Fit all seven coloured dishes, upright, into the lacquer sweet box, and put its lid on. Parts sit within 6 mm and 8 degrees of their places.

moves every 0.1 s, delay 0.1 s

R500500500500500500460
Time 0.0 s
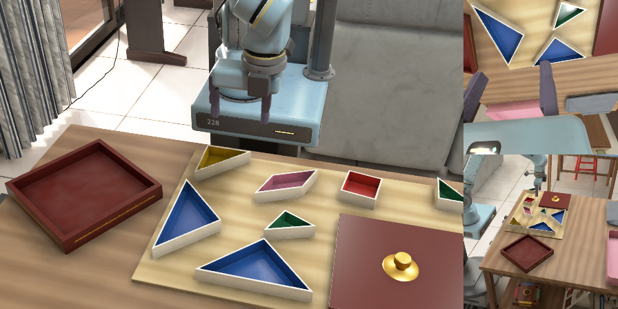C537 R511623436500600500597500475072e512542512

R498504499500502500460
R495510497500504500460
R489522494500509500460
R482536490500515500467
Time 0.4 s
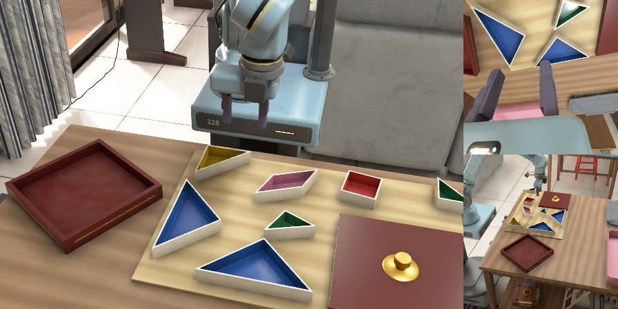C537 R509626435500600500596500471041e512543511

R477547487500520500500
R473554485500524500500
R471556484500526500500
R470553484500526500500
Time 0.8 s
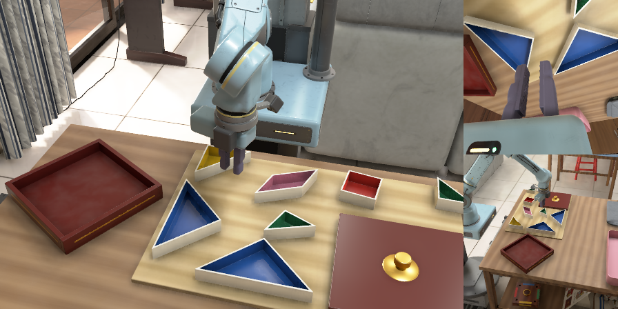C537 R498648429500600500581500442015e510550499

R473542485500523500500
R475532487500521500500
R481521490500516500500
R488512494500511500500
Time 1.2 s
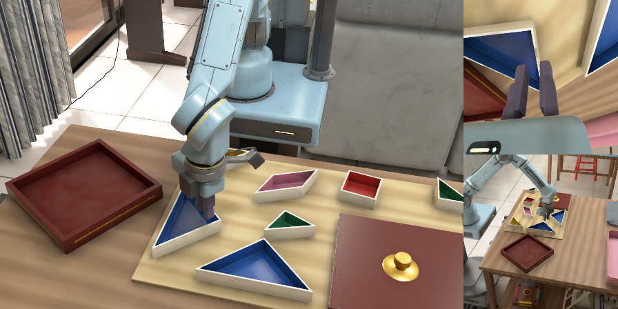C537 R487665423500600501557501418015e507562485

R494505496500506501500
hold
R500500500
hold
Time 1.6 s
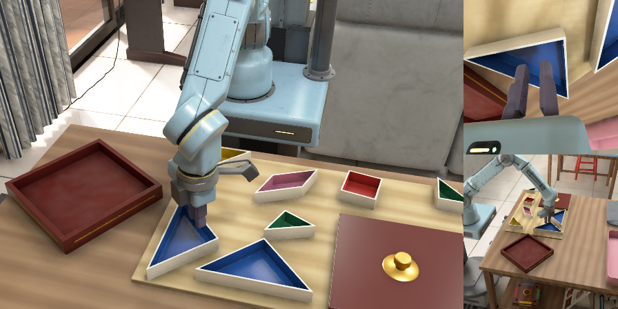C537 R485667422500600501551501414015e506565482

hold
R500499499
R500500497
R500501493
R499501488
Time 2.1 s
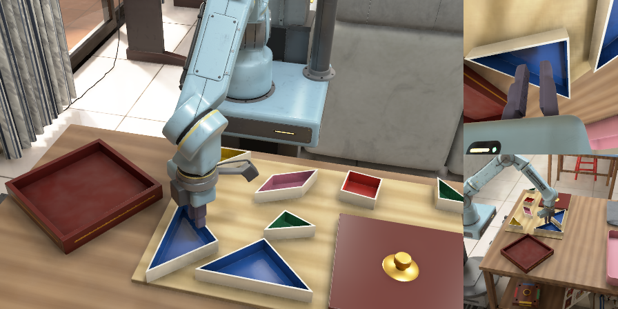C537 R485667421500600501551501414015e506565481

R498502485
R498502483499500499500
R499503483
R499505484
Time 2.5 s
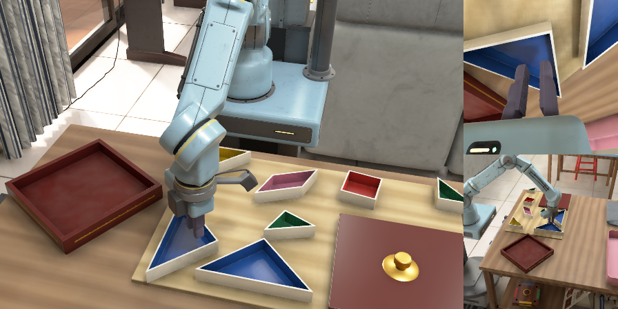C537 R484668415500600501551500414015e505570478

R499507488
R499508492
R499512497
R499517500500500500485
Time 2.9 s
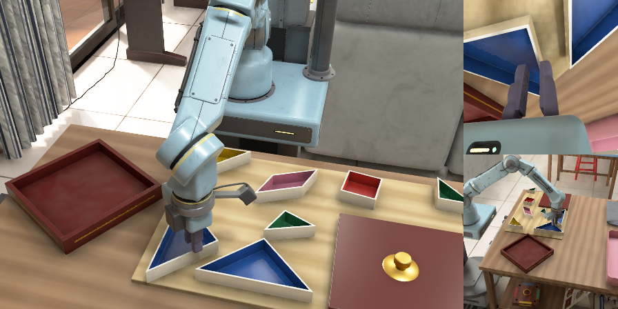C537 R484670410500600500551500414015e504575474

R499515502
R499507501
hold
hold
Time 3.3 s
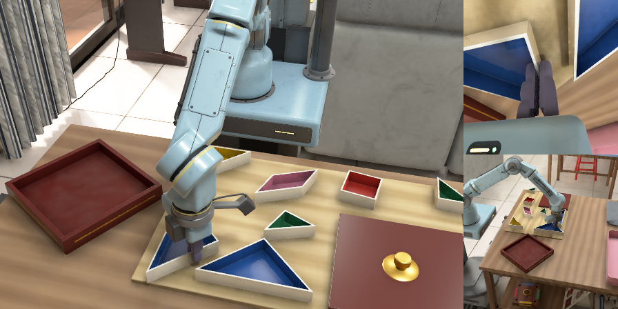C537 R483676410500600500551500414003e504577473

R500491501
R499480501
R494473503500497500500
R487475507500493500500
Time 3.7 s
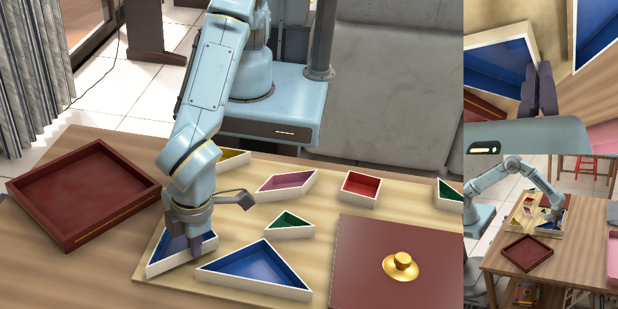C537 R483672410501600500551500414003e504575474

R475482514500488500500
R465489521500483500500
R456495526500478500500
R450498529501475500500
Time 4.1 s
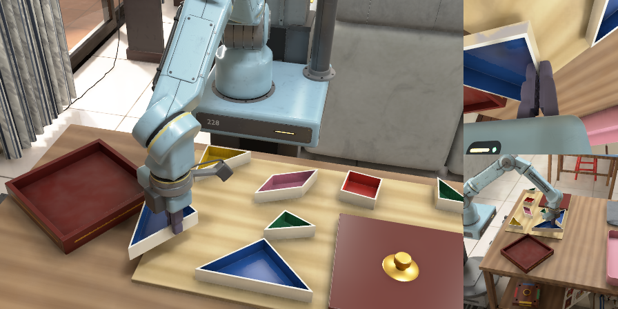C537 R473664416501600500566499424003e497568480

R446499531501474501500
R448500530500474501500
R447501531500474500500
R447503531500474500500
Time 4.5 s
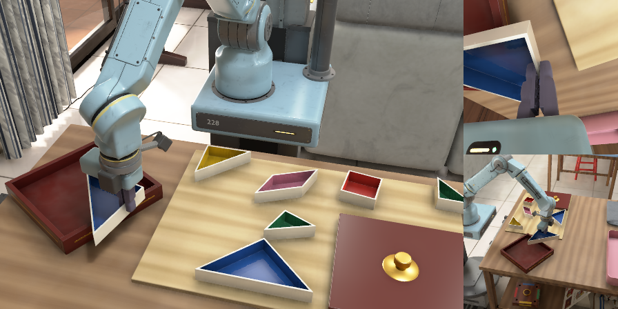C537 R451663429500600500589500455003e481564488

R454505527500477500500
R461505523500480500500
R472506516500486500500
R482505510500491501500
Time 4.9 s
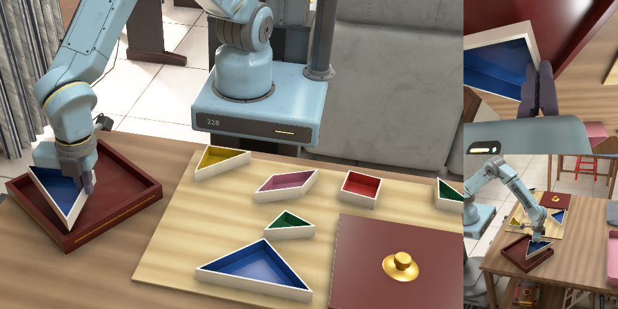C537 R430665441501600501599499489003e466565495

R493502504
hold
hold
hold
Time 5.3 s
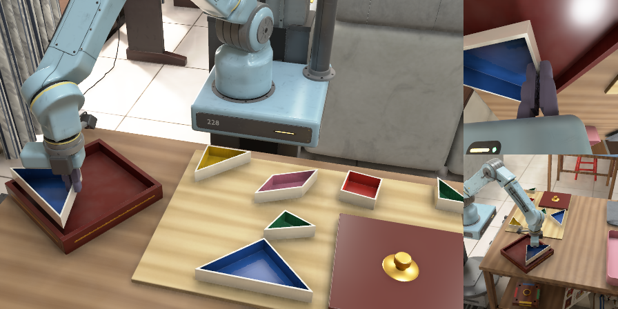C537 R425667444500600501600500497003e462565496

R500501499500499501500
R500502498
R500503499
R500503500
R500506500
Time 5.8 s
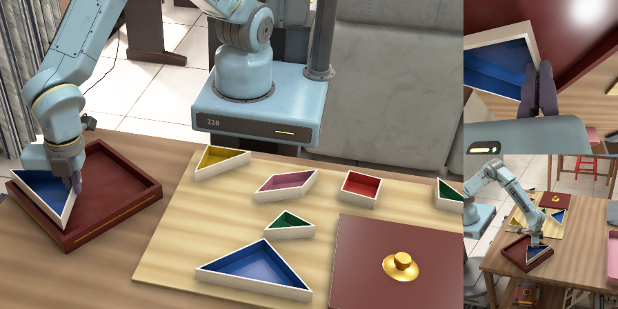C537 R425668444500600501600500498003e462566496

R500510500
R500512500
R499512499
R499509499
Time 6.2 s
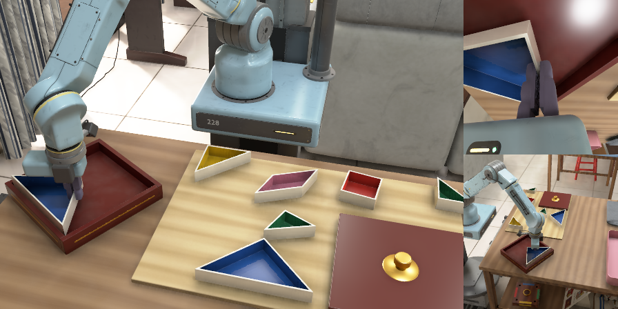C537 R425672444500600501600500498003e461568494

R499506500
R499503500
hold
hold
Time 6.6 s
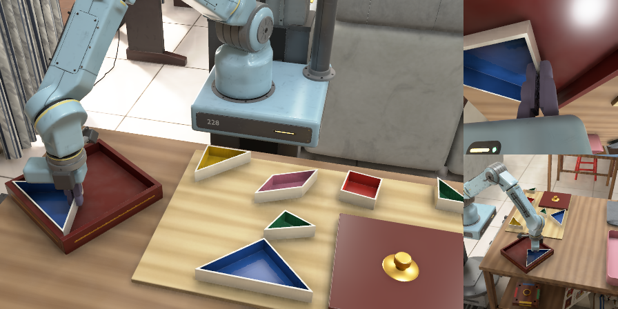C537 R425675444500600501600500498003e460570493

R500500500500499500510
R500500500500499500509
hold
hold
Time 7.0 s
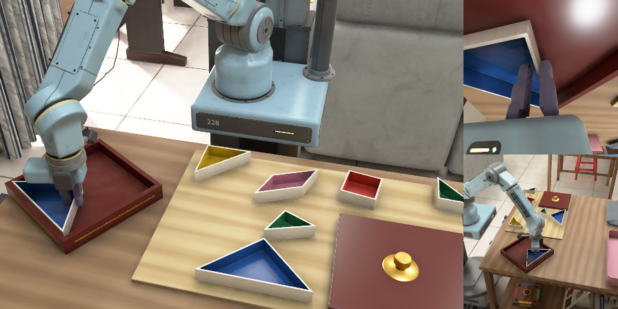C537 R425675443500600501600500499015e460570493

hold
hold
R501488500
R502476499
R507470498
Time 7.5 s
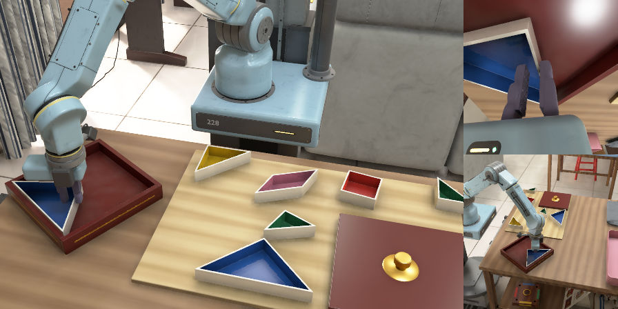C537 R425672443500600501600500499015e461569494

R514474495500498500500
R528482489500495500500
R541489484500493500500
R552495481500491500500
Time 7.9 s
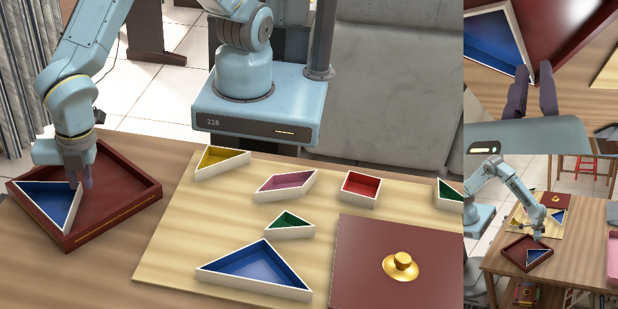C537 R434662440500600500600500504015e467563496

R559499479500490500500
R561500478500490500500
R561500478500490499500
R562500477500490499500
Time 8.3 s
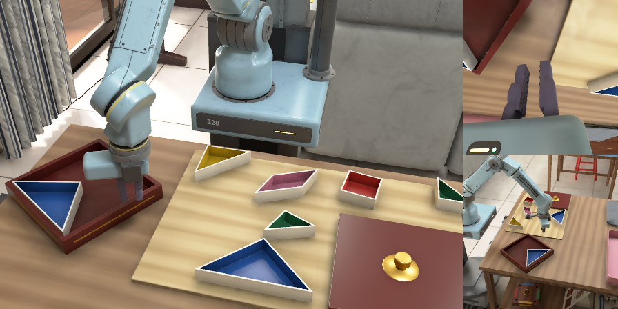C537 R460661430499600500598500519015e479560492

R561501477500490500500
R561500478500490500500
R561500479500490500500
R563502477500489500500
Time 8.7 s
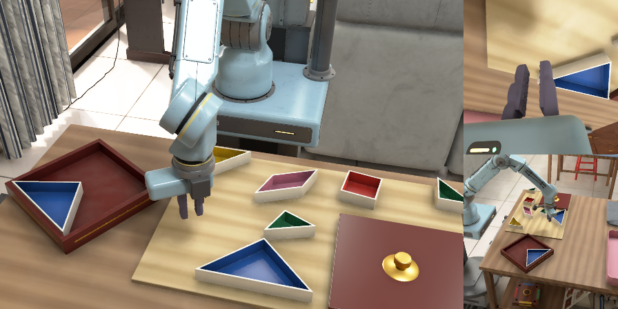C537 R487661420500600500594500534015e491562487

R561505478500490500500
R554509480500491499500
R547512483500492499500
R533512488500495500500
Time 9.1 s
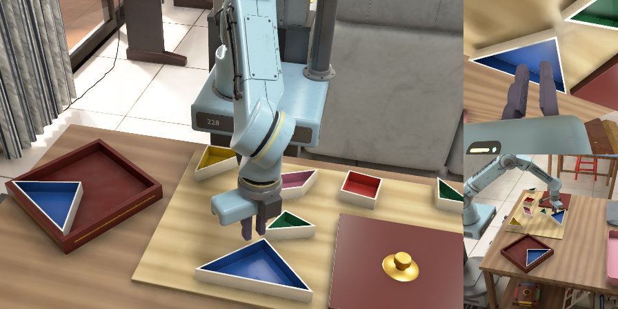C537 R512664411500600501588500547015e504568480

R521509493500497500500
R508504497
hold
hold
